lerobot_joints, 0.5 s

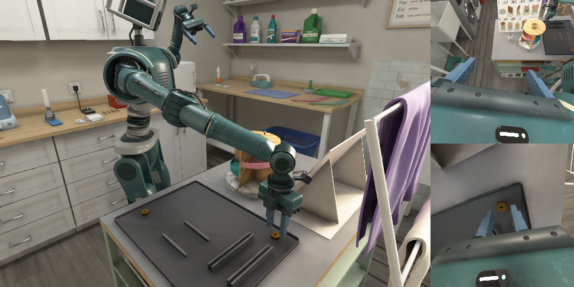R joints 77 49 -104 34 -75 69 -55, 527 -549 49, 0 0 -100, 62 -78 0, 36. L joints 50 89 19 125 -53 92 -3, 276 283 538, 61 -48 -63, -75 -62 -26, 110. Torso joints 497. Base. Camera 382 -1131 532, -4 93 -37, 100 3 -1
{"right_j1.pos": 76.6, "right_j2.pos": 48.9, "right_j3.pos": -103.6, "right_j4.pos": 34.2, "right_j5.pos": -75.1, "right_j6.pos": 69.5, "right_j7.pos": -54.7, "right_grip.pos": 33, "left_j1.pos": 50.3, "left_j2.pos": 89.2, "left_j3.pos": 19.0, "left_j4.pos": 125.4, "left_j5.pos": -53.2, "left_j6.pos": 92.0, "left_j7.pos": -3.1, "left_grip.pos": 100, "t1.pos": 496.7, "forward.pos": 0.0, "left.pos": 0.0, "turn_left.pos": 0.0}

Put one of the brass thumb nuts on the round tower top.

{"right_j1.pos": 75.8, "right_j2.pos": 48.1, "right_j3.pos": -103.4, "right_j4.pos": 33.0, "right_j5.pos": -74.8, "right_j6.pos": 69.1, "right_j7.pos": -55.1, "right_grip.pos": 33, "left_j1.pos": 50.3, "left_j2.pos": 89.2, "left_j3.pos": 19.0, "left_j4.pos": 125.4, "left_j5.pos": -53.3, "left_j6.pos": 92.0, "left_j7.pos": -3.1, "left_grip.pos": 100, "t1.pos": 496.6, "forward.pos": -0.2, "left.pos": -0.2, "turn_left.pos": 0.0}
